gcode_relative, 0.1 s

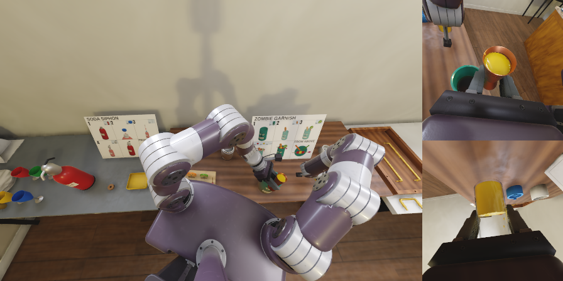R 485 -465 97, 38 -71 -59, 88 48 -1, 59. L 285 -181 209, -17 -80 -57, -98 9 18, 34. Base. Camera 7 24 856, 49 21 -84, 38 -92 0

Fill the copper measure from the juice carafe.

T1 G91 G1 X-0.7 Y0.1 Z-6.8 A0.0 B0.0 C0.0 S49.3
T2 G91 G1 X-3.2 Y0.1 Z-3.3 A0.0 B5.4 C0.0 S23.6
